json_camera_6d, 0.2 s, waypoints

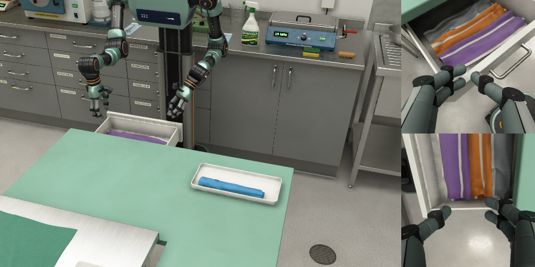R -445 -103 1930, 11 80 60, -30 60 -74, 50, tips 0 -34 145, 12 33 146, -12 33 147. L -140 -95 2010, -55 83 0, -54 -36 76, 6, tips 0 12 146, 12 -11 146, -12 -11 147. Base. Camera 1884, 1 -84 -55
{"right": {"position": [-0.445, -0.103, 1.930], "rotation": [0.948, 0.094, -0.303, -0.297, 0.598, -0.744], "gripper": 0.050, "thumb": [0.000, -0.034, 0.145], "index": [0.012, 0.033, 0.146], "middle": [-0.012, 0.033, 0.147]}, "left": {"position": [-0.140, -0.095, 2.010], "rotation": [-0.634, -0.415, -0.652, -0.543, -0.362, 0.758], "gripper": 0.006, "thumb": [0.000, 0.012, 0.146], "index": [0.012, -0.011, 0.146], "middle": [-0.012, -0.011, 0.147]}, "base": [0.000, 0.000, 0.000]}

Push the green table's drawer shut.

{"right": {"position": [-0.446, -0.106, 1.927], "rotation": [0.948, 0.087, -0.307, -0.295, 0.605, -0.740], "gripper": 0.050, "thumb": [0.000, -0.034, 0.145], "index": [0.012, 0.033, 0.146], "middle": [-0.012, 0.034, 0.147]}, "left": {"position": [-0.138, -0.096, 2.021], "rotation": [-0.560, -0.438, -0.703, -0.614, -0.350, 0.708], "gripper": 0.006, "thumb": [0.000, 0.013, 0.145], "index": [0.012, -0.011, 0.146], "middle": [-0.012, -0.011, 0.147]}, "base": [0.000, 0.000, 0.000]}
